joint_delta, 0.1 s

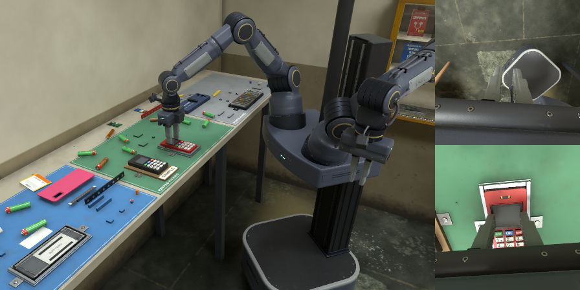R joints -31 54 -34 77 9 58 49, 559 -119 892, 0 0 -100, -72 -70 0, 35. L joints -26 -30 -52 112 -42 80 16, 200 473 1024, 0 0 -100, 58 -82 0, 15. Torso joints 498. Base. Camera 772 1070 1535, -27 -83 -49, -95 31 1

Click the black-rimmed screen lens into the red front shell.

R502503501501501496500500 B500500500
